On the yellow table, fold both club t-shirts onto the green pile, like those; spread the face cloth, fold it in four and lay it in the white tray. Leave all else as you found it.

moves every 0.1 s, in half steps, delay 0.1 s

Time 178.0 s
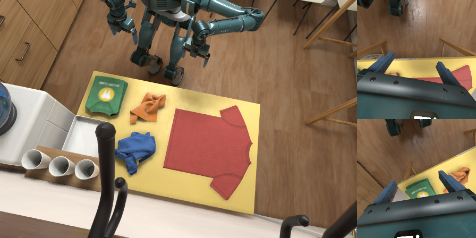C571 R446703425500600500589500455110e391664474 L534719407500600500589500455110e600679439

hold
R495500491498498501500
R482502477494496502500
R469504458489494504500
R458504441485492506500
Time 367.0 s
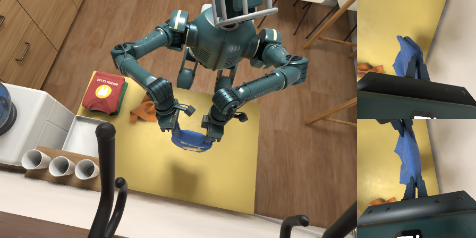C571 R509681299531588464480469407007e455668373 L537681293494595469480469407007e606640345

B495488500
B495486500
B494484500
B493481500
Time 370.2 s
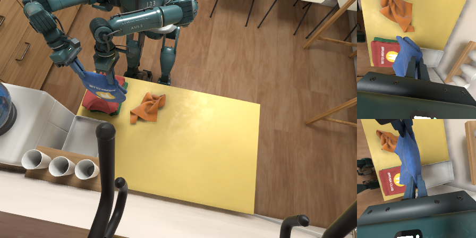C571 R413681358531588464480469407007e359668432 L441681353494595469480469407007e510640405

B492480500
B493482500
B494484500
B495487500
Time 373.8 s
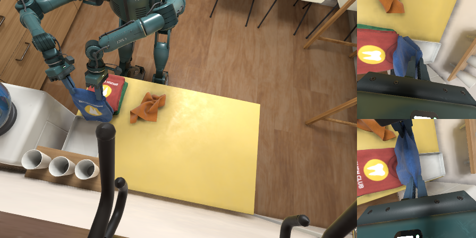C571 R396705352526579445482448416007e341682441 L424705346489585449483448417007e497648407

R511510545497498499500 L509510546498500501500e517476515
R511514545496498500500 L511514545497500499500e513476517
R510516543496500501500 L510516543496500501500e513480512
R510520543496500501500 L509520541496500501500e511482511
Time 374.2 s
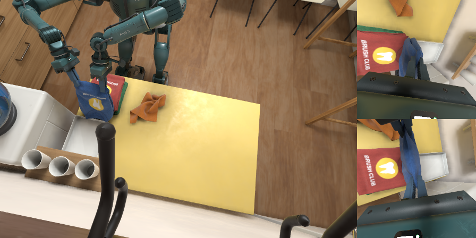C571 R398707362527578443482446418007e336684447 L427707356489584447482446418007e502643410

R509524541496500501500 L509524541496500500500
R508526542496500501500 L508524542494500500500
R509526539494500500500 L509524541494500502500
R509526539 L509526539496500501500
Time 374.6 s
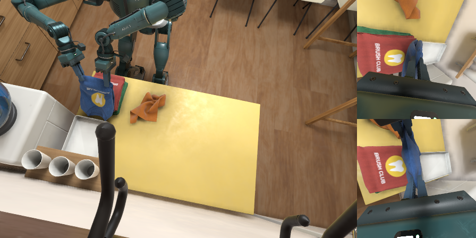C571 R400712371525576440483443420007e332686453 L428712365488582444483443420007e503640412

R508526538496498501500 L508528538496500501500
R508528538494498502500 L508528538496500501500e489490511
R508532538494500502500 L508530538494500500500
R507532536494500502500e491510521 L507530536494500500500
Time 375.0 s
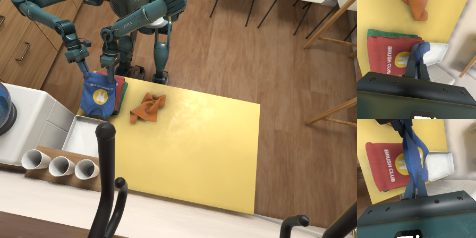C571 R402718380525574438484440422007e329689458 L430718374487580441483440422007e503638414

R508534533496500500500e491508521 L507532534496500501500
R508532531496500500500 L506532532496500501500
R506534532494500502500 L508534531494500500500
R505536530494500502500 L507536529494500500500
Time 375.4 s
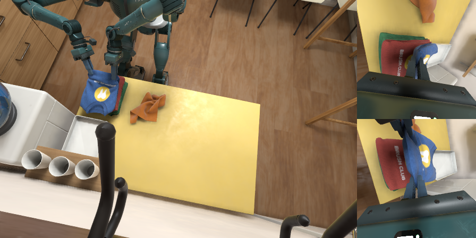C571 R404725387525572435484437424007e326692462 L432725381487577438484437424007e500638415

R507538529496500501500 L507540529496500501500e470506494
R506538526496500501500 L506540528496498501500
R503534520 L504532522
R503526514 L503524514498500501500
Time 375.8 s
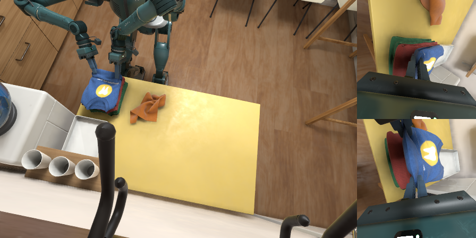C571 R405733394523569432484434427007e325695465 L433734388486575435485434427007e493639414

R503512507 L502512506
hold
hold
hold
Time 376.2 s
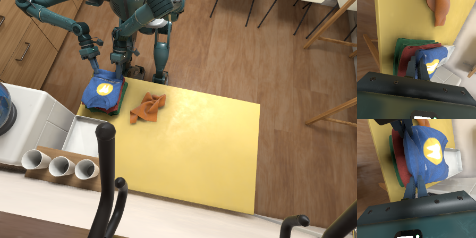C571 R405737396523569432485434427007e325697466 L434737390486574434485433427007e491641413

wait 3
R500500500500500500505 L500500500500500500505
R500500500500500500509 L500500500502500499509
L501498502
R501498502500500500508 L501498502500500500508
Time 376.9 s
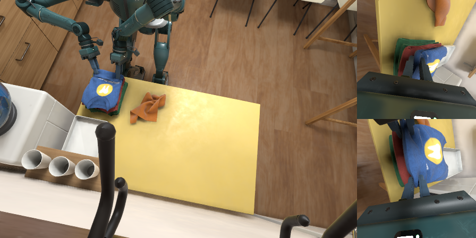C571 R405737396523569432484434427016e325697466 L434737390486575435484434427016e492641413

R501496504502500499500 L501498502500500500500
R500496504502500499506 L501496504502500499506
R500494506506500498500 L502492506506500498500
R501490508509500496500 L501490508510500498500
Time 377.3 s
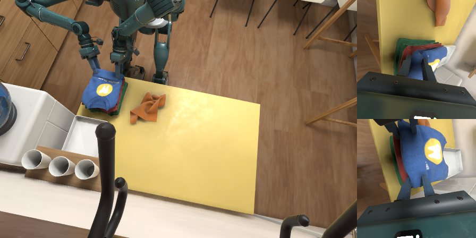C571 R405736397524570433484435426030e325696466 L434736390487576436484435426030e493640414

R502482510510500498500 L502482510510500498500
R502476512510500498504 L502476512512500498504
R504474511512500498500 L502474512512500498500
R504476509510500498500 L502474510510500498500
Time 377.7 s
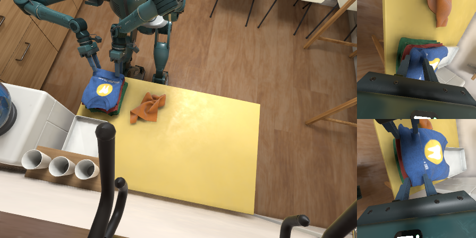C571 R406733399525574438483440422034e325694466 L434733393488580442483440421034e496638415

R500484506 L502484506
hold
hold
hold
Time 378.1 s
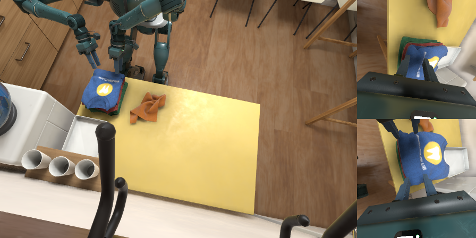C571 R406729400526577441483444419034e325692465 L435729394488583445483444419034e500637416

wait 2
R500500500502500499500
hold
R502500499
R500494496500500500503 L502494495501498502500
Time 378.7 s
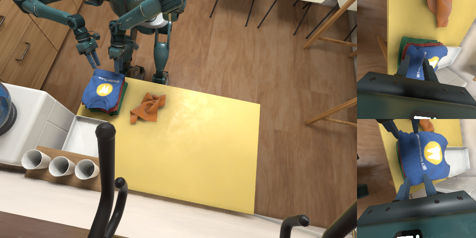C571 R406729400526577442482444419034e325692465 L435729394488583445483444419034e499637415

R500480489504502500500 L508482488503494503500
R498464479510506503504 L517468476508488503506
R497450471514510503500 L523454465511484506500e552490506
R498442467515510501503 L525446460512482508505
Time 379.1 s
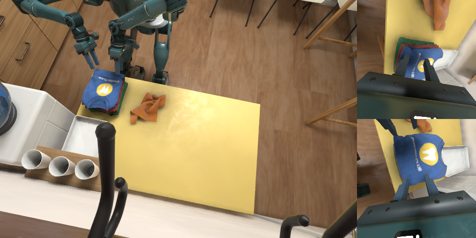C571 R406722396522581446480450416041e328688459 L438722389490585449492448415040e507635416

R498438467513510501500 L527446460512480508500
R497438465514510503504 L527444460512480508504
R497438465516510502500 L529444459512480508500
R499446470513508501500 L524452463512482508500
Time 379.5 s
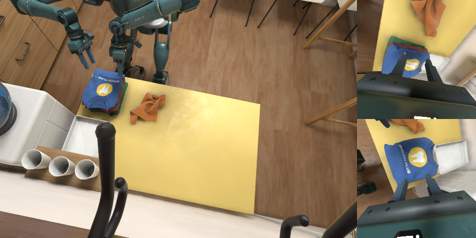C571 R406710389518586453475458413048e332682453 L443711381491589455506455411047e516635417

R500458478511506502500 L517462472508486505500
R499474485507504502500 L511476483503492503500e510496505
R500488494 L505490492501496502500e504496505
R499498498500502500503 L501498497500500500503
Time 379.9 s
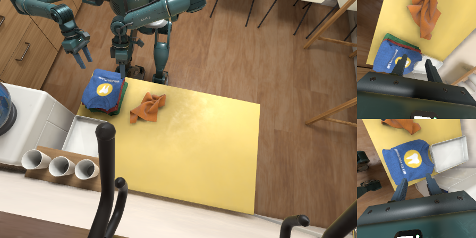C571 R406702385516590459472464411048e337676446 L447704376491591459516460410047e522636417

L500500500500500500500
hold
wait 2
B501501500
B504505500
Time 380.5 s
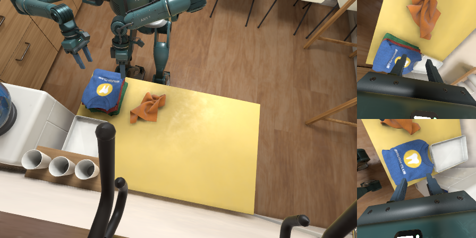C571 R405702385515590459471464411051e338676446 L447704376491591459516460410050e523636417

R500500500 L500502500 B507510500
B511516500
B515521500
B518525500
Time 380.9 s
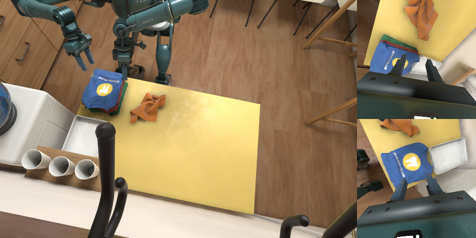C571 R409702381516590459471464411051e341676443 L450704373491591458516460410050e526636414

B520528500
B523531500
B525533500
B526535500
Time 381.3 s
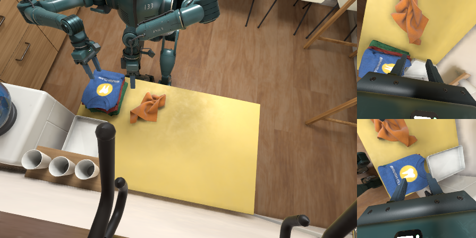C571 R419702370516590459471464411051e351676432 L460704362491591458516460410050e536636402

B526536500
B526536500
B525535500
B524533500
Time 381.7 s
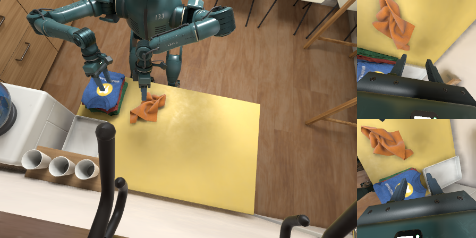C571 R432702356515590459471464411051e364676417 L474704347491591459516460410050e549636388

B522531499
B520527499
B517523500
B514519500
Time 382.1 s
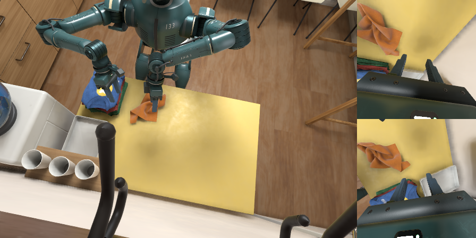C571 R443702343515590459471464411051e376676405 L485704334491591459516460410050e561636375

B510515500
B507510500
hold
hold
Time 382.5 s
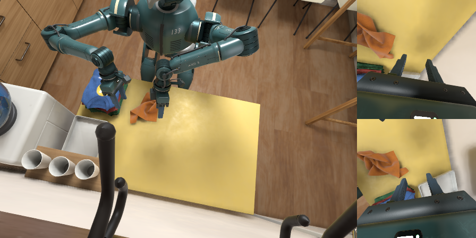C571 R449702337515590459471464411051e381676399 L491704328491591459516460410050e566636369

hold
hold
hold
R500506500501494502500 L498506501503502501500
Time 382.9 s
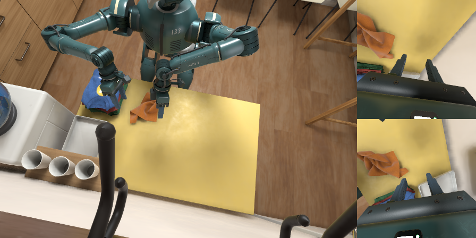C571 R449702337515590459471464411051e381676399 L491704328491591459516460410050e566636369

R500512500502484506497 L497512503503504503497
R502518499503476507500 L497520503506506504500
R503522501502470510500 L496524506508508503497
R503524503502468512500 L494526507508508503500
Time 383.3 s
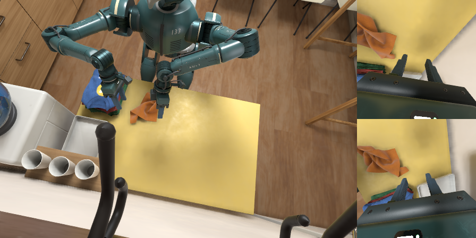C571 R449704337517591461482464408048e381677398 L490707329488591461514463408047e567638368

R503524503504470511497 L494526507508508503500
R503524501504470511500 L496524506508508505500
R502522499502470512500 L496524506508508505497
R503522501502470510500 L496526506508508503500
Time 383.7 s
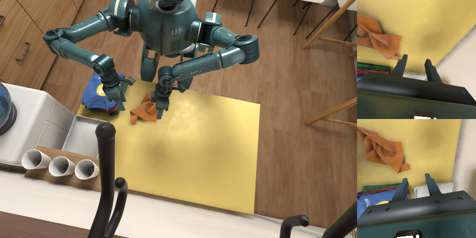C571 R450709337517593468507466406045e382679397 L489713330483593468509469405046e569642365

R503524501502468510497 L496526506510510503500
R501524502504468511500 L496526506510510505500e505516490
R500524500504470511500 L496526506508508505497e505514492
R503524501502470512500 L496524506508508503500
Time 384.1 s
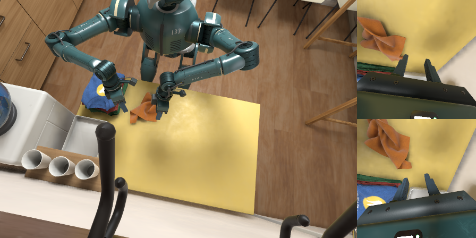C571 R450715338516595474532470410042e383681395 L488718331478595476503476403043e570646362

R503524501502470512497 L496524506508508503500
R501522502502468512500 L496524506508508505500
R500524500504468511500 L494526507508508505497
R500524500504468509500 L494526507508508505500
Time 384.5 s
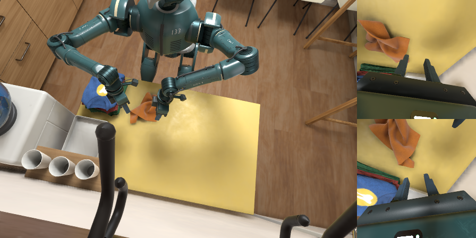C571 R451720338513597480558476422039e386683393 L487724333473595484497483402037e572652359

R501524502502468510497 L496526506508508503500
R501524502502470512500 L496524506508508503500
R500524500502470512500 L496524506508508505497
R502522499504468511500 L496524506508508505500
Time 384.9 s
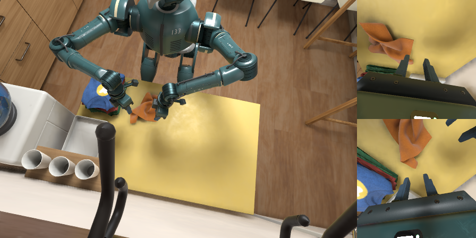C571 R451725338510598485574482436036e387684391 L486729334470595491492488401037e572656357

R500522500504468511497 L497526508508508503500
R500522500502470512500 L497526508508510503500
R500522500502470510500 L496524506508510505497e502520493
R500524500502470510500 L496524506508508505500
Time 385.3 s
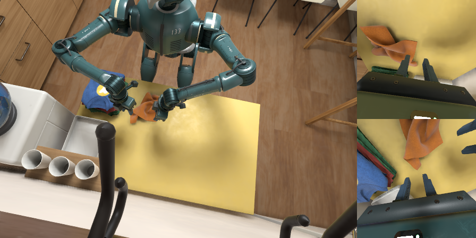C571 R451731338504599489590492458033e390686389 L485736336466594500485495401031e573663354

R500524500502470512500 L496524506508508503500
R500518500504476509500 L496518506506506504500
R500512500502484506497 L497512503505504502500
R500506500501492502500 L499506503
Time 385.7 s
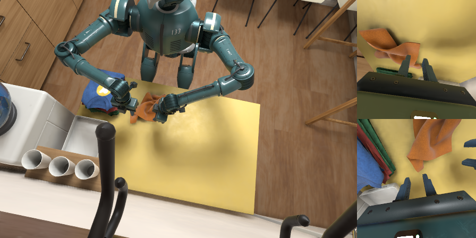C571 R451735338499600491597499475033e392687387 L484740337464593506480499402031e573667353

hold
hold
R500498500
hold
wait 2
